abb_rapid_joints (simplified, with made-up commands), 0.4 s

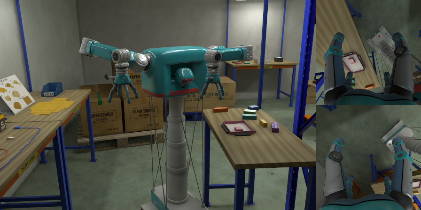R joints 44 112 -43 117 -71 82 112, 323 -493 308, 0 0 -100, 0 100 0, 126, tips 0 -73 123, 72 0 123, 0 72 123, -72 0 123. L joints 94 23 -73 86 -85 91 -7, 421 -13 277, 0 0 -100, 0 -100 0, 126, tips 0 73 123, 73 0 123, 0 -73 123, -73 0 123. Torso joints 567. Base. Camera 1670 -976 660, -86 43 -27, 46 89 -3
T_ROB_R: MoveAbsJ [43.8,112.4,-43.3,116.6,-70.6,82.1,111.8], v10, fine, tool0;
T_ROB_R: g_MoveTo 126.1;
T_ROB_R: Set_thumb [0.0,-72.6,123.2];
T_ROB_R: Set_index [72.4,0.0,123.3];
T_ROB_R: Set_middle [0.0,72.4,123.3];
T_ROB_R: Set_ring [-72.4,0.0,123.3];
T_ROB_L: MoveAbsJ [94.3,22.6,-72.9,86.5,-84.6,90.7,-7.4], v10, fine, tool0;
T_ROB_L: g_MoveTo 126.1;
T_ROB_L: Set_thumb [0.0,72.7,123.1];
T_ROB_L: Set_index [72.8,0.0,123.1];
T_ROB_L: Set_middle [0.0,-72.8,123.1];
T_ROB_L: Set_ring [-72.8,0.0,123.1];
Set_torso [567.3];
Set_base [0.0,0.0,0.0];

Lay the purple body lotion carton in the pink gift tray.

T_ROB_R: MoveAbsJ [43.7,113.1,-43.5,117.0,-70.2,81.6,111.6], v200, fine, tool0;
T_ROB_R: Set_index [72.3,0.0,123.3];
T_ROB_L: MoveAbsJ [94.3,22.7,-72.8,87.1,-84.6,90.7,-6.9], v200, fine, tool0;
Set_base [75.4,0.1,-0.1];
